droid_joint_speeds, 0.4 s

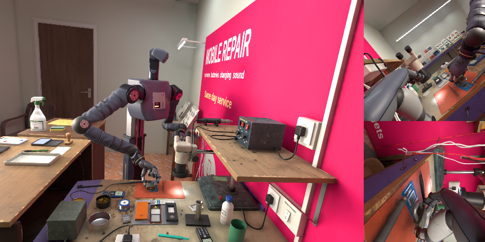R joints -6 64 -60 122 -44 -50 41, 348 -282 31, 53 -46 -71, 65 76 0, 42, tips 15 19 124, 24 77 125, 6 74 125, -10 41 58, -21 41 52. L joints -26 17 -24 133 51 -40 -48, 309 -18 169, 32 -53 -79, -41 67 -62, 96, tips 15 12 123, 21 -106 124, 4 -106 125, -13 -107 122, -28 -104 102. Torso joints 763. Base. Camera 1062 -1046 630, -56 80 -21, 80 59 9

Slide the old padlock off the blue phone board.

[-0.14, 0.34, 0.15, -0.19, -0.28, 0.30, 0.57, 0.72, -0.001, -0.002, 0.002, 0.000, 0.000, 0.000, 0.000, 0.000, 0.000, 0.000, 0.002, -0.003, 0.000, 0.000, 0.000, 0.00, 0.00, 0.00, 0.00, 0.01, 0.00, 0.00, 0.00, 0.000, 0.000, 0.000, 0.000, 0.000, 0.000, 0.000, 0.000, 0.000, 0.000, 0.000, 0.000, 0.000, 0.000, 0.000, 0.000, 0.000, 0.000, 0.000]
